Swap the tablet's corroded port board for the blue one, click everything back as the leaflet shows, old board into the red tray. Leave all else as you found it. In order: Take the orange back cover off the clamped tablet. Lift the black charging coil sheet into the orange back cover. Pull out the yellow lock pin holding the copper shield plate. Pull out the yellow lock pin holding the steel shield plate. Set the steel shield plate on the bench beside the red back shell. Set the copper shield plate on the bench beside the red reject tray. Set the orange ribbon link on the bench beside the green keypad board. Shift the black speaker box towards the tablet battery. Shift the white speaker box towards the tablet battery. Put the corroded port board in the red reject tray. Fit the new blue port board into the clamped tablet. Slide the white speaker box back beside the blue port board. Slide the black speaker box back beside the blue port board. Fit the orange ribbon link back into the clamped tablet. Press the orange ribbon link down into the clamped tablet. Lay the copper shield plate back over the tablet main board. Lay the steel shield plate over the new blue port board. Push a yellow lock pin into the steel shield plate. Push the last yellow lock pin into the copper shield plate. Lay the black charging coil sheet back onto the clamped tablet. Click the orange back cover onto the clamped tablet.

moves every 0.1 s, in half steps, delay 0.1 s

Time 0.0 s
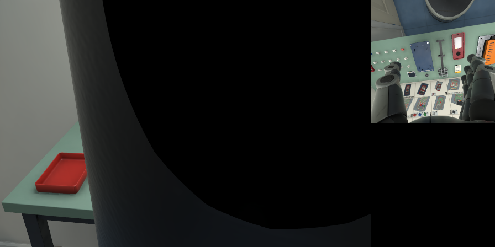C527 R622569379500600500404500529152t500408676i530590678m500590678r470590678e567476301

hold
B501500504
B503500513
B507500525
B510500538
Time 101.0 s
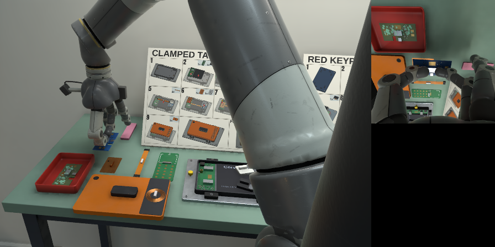C527 R450603424500600501510499600012t500479659i530596676m500514661r470606672e509494355

R590500451
R606500472
R608500482
R610500485
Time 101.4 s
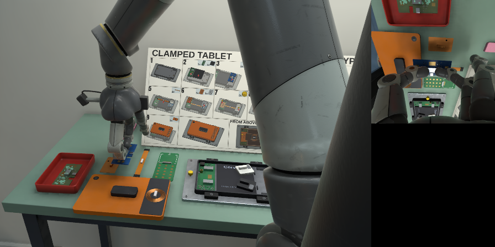C527 R468603411500600501510499600012t500479659i530596676m500514661r470606672e519483343

R610500485
R612500486
R610500485
R610502485
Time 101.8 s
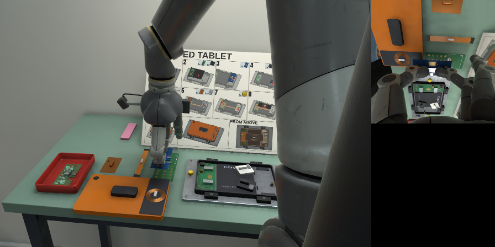C527 R492604408500600500509500600012t500479659i530596676m500514661r470606672e528478335

R612502486
R611500487
R610500485
R609500484
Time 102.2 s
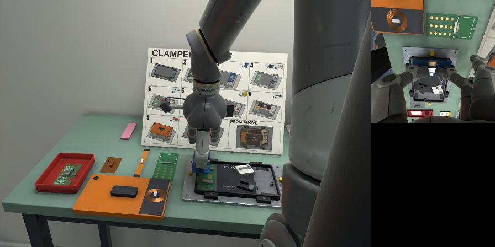C527 R516604404499600500510500600012t500479659i530596676m500514661r470606672e535475327

R610500485
R610502485
R608506486
R585516488
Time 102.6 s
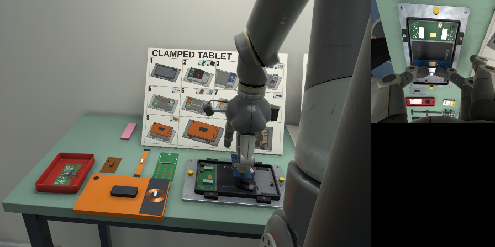C527 R541604401499600500509500600012t500479659i530596676m500514661r470606672e540474323

R549532493
R521532497
R506516499
hold
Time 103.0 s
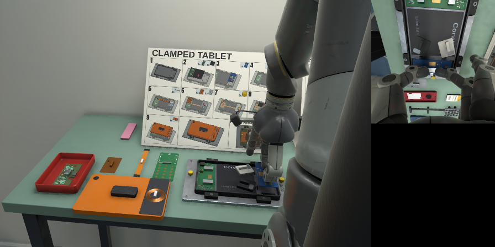C527 R553610399500600500509500600012t500479659i530596676m500514661r470606672e542475326

hold
hold
hold
hold
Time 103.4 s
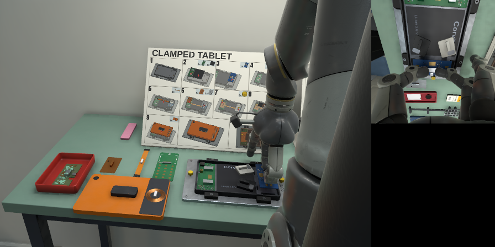C527 R554610399500600500510500600012t500479659i530596676m500514661r470606672e542475326

hold
R499502503
hold
hold
R500502500
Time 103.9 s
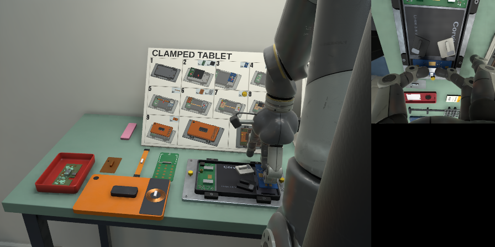C527 R553610399500600500510500600012t500479659i530596676m500514661r470606672e542475327

R500506500
R500512500
R500514500
R500512500
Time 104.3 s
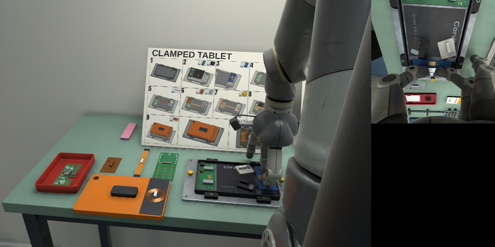C527 R553612399500600500510500600012t500479659i530596676m500514661r470606672e542475328

R500506500
R500502500
R502502499
hold
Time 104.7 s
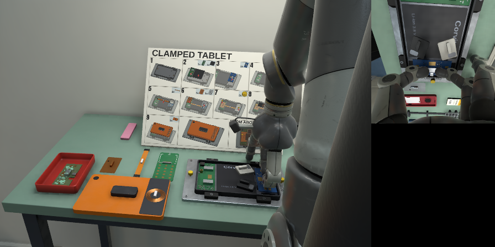C527 R553613399500600500510500600012t500479659i530596676m500514661r470606672e542476329

R503502501
R503502501
R500508500
R500514500
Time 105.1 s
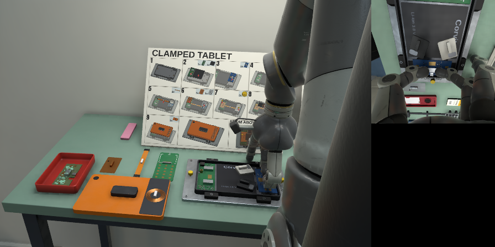C527 R554614400500600500510500600012t500479659i530596676m500514661r470606672e542476329

R500518500
R500522500
R500522500
R502518499
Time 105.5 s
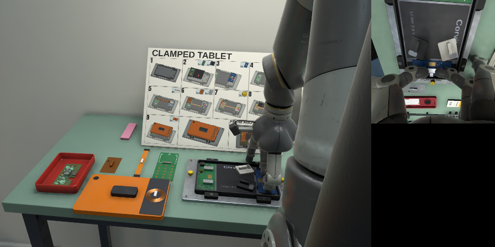C527 R554615400500600500510500600013t500478657i530596676m500514659r470606672e542476330

R500508500
R502498499
R502496499
hold
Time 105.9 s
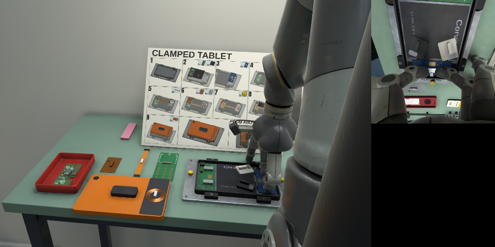C527 R554615400500600500510500600012t500479658i530596676m500514660r470606672e542476330

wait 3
Rt500504498m500494497r500501499
Rt500500499m500499500r500501500
Rt500498500m500502500
Rt500497500m500503500r500501499
R500500500t500495500m500505500
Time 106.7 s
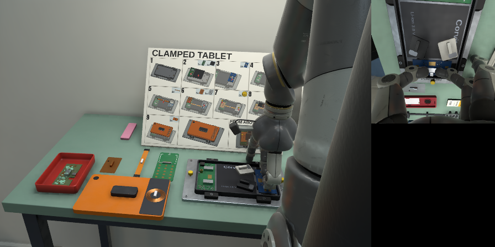C527 R554614400500600500510500600013t500478658i530596676m500514660r470605672e542476330

Ri500511494m500507500r500507495
Rt500498500i500517490r500513491
Ri500519489r500514490
Rt500501500i500516489r500512491
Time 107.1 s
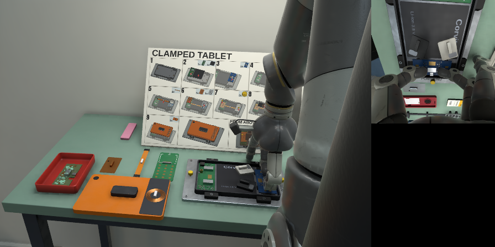C527 R554614400500600500510500600023t500474658i530604672m500521660r470611668e542476330

Ri500513490r500507494
Ri500506495r500504496
Ri500508493r500504496
R500492500i500505496
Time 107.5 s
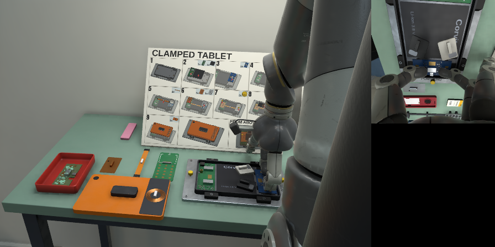C527 R554614400500600500510500600024t500475658i530619662m500522660r470622660e542476330

R500478500i500503497r500505496
R496464502500504500500
R490454507500510500500
R486462508500522500500r500501499
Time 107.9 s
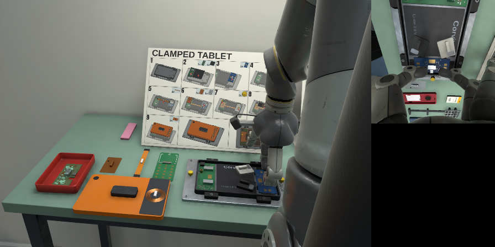C527 R553610400500600500511500599024t500475658i530624658m500522660r470624658e542475327

R488482508500540500500
R487496510500554500500
R483500512500558500500
R477500513500556500500
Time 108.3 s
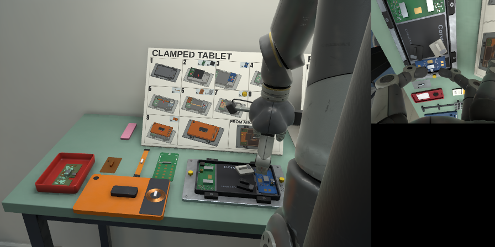C527 R551605402500600500538499592024t500475658i530624657m500522660r470625657e541474324

R477500513500554500500
R478502514501556502500
R480500514501556502500
R480500514500556500500
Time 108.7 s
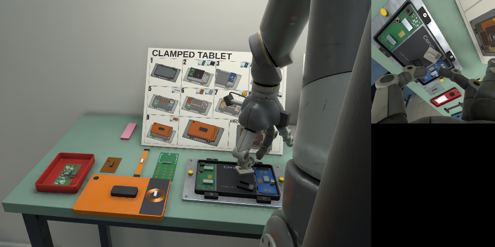C527 R546605405500600500574500567024t500475658i530624657m500522660r470625657e539475327

R482500513500554500500
R483504512500546500500
R486508508500532500500
R492510506500518500500
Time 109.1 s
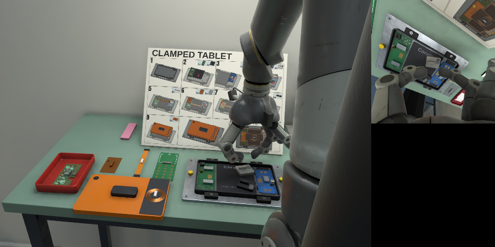C527 R542605407500600500594500533024t500475658i530624657m500522660r470625657e538476329

hold
hold
hold
hold
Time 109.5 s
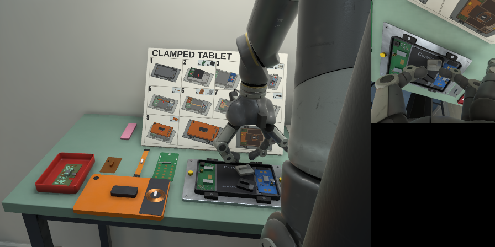C527 R541606408500600500597500525024t500475658i530624657m500522660r470625657e537476331

hold
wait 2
R501512497501504502500
R500526496501508502500
R500528496
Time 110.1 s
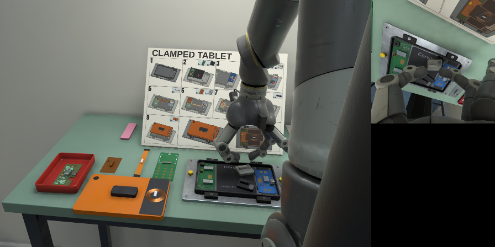C527 R541607408500600500597500524024t500475658i530624657m500522660r470625657e537476331

R499520498
R500510500
hold
hold
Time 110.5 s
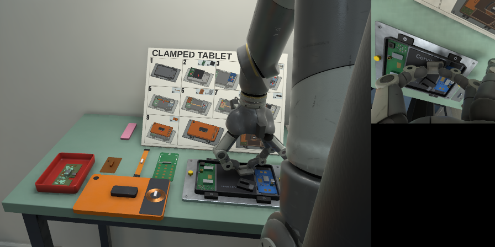C527 R541612407499600500598501522024t500475658i530624657m500522660r470625657e537477333

hold
hold
R501498502t500505500m500495500e506500499
Re507500501
R501498502m500495500
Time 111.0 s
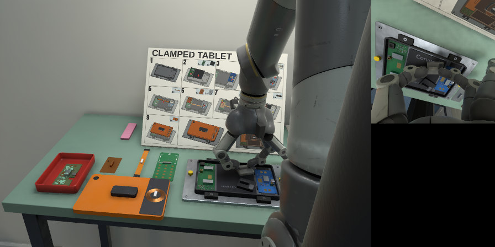C527 R541612408500600500598500522020t500477658i530624657m500520660r470625657e538477333

Rt500504500m500495500
Rm500495500
Rt500499500m500498499
Rt500501498i500497503m500495497r500497503
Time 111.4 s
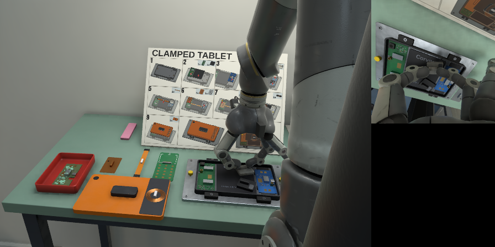C527 R541611408499600500598500522014t500480659i530624657m500517661r470625657e538477333

R500502500t500503497i500493506m500493495r500493506
Rm500493496r500493506
Rt500506497i500492506m500492496r500492506
Ri500492506r500492506
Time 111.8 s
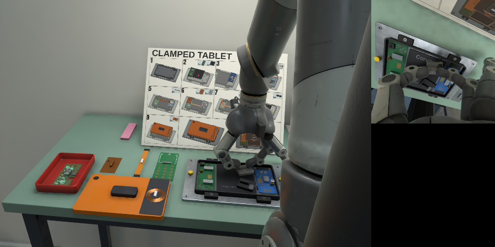C527 R541612408499600500598500522014t500479658i530618662m500516660r470619662e538477334

R500498500i500492506r500492506
R500486500i500492505r500492505
R503476501500502500500i500492505r500492505
R514474502500510500500i500492505r500492505
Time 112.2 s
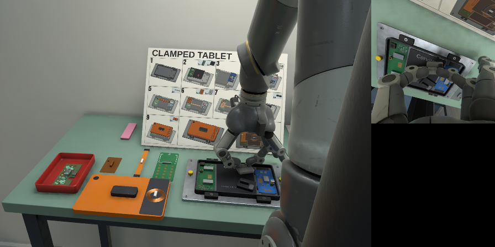C527 R541610408499600500598501522014t500479658i530609669m500516660r470609669e538477333

R530478504499520498500i500492505r500492505
R547488507499534498500
R556498508500542500500
R545510506500532500500
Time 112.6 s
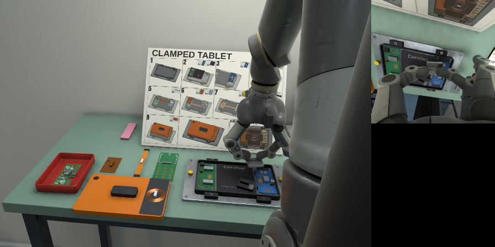C527 R548606409500600500600500502014t500479658i530600674m500516660r470600674e539476331

R526516504500516500500
R509510500
hold
hold
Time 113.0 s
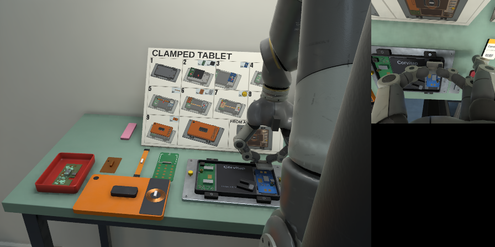C527 R553608409500600500600500491014t500479658i530600675m500516660r470600675e540477334

R500500500
hold
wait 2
R500508500500502500500
R500516500
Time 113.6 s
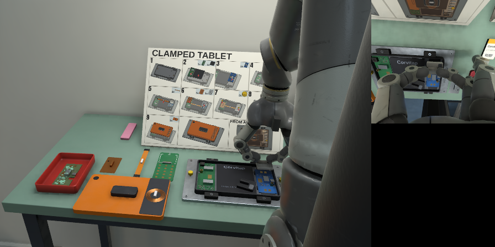C527 R554608409500600500600500491014t500479658i530600675m500516660r470600675e540477333

R501518502
R501516502500502500500
R500514500
R500514500
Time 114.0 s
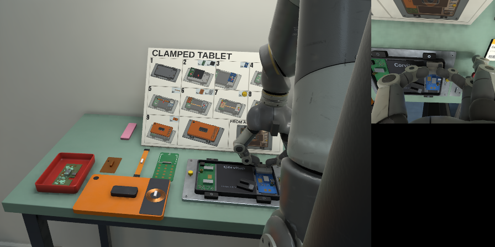C527 R554612410500600500599500490014t500479658i530600675m500516660r470600675e540478336

R500516500
R500520500
R500518500
R500516500
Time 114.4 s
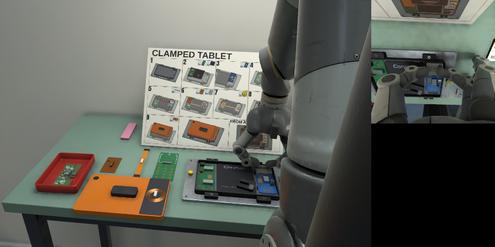C527 R554613410500600501599500489015t500479657i530600675m500517659r470600675e540478337

R500506500
R500496500
R500496500
hold
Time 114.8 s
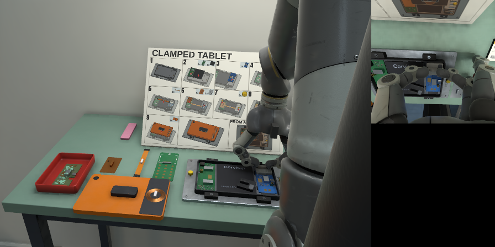C527 R554613410500600500599500489014t500479658i530600675m500517660r470600675e540478336

R500498500
R498498501
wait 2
Rt500502499m500495498
Rt500499500m500499500
Rt500498500m500501500
Rt500497500m500503500
Rt500495500m500505500
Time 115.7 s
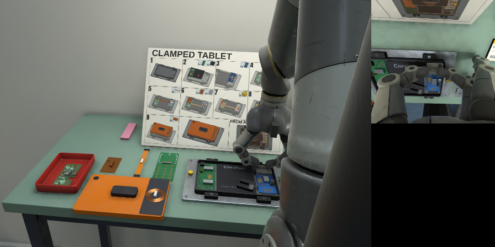C527 R553612410500600500599500489016t500478658i530600675m500517660r470600675e540478336

Rt500497500i500505497m500505500r500505497
R502500499i500514491r500514491
Ri500515490r500515491
Ri500515490r500515490
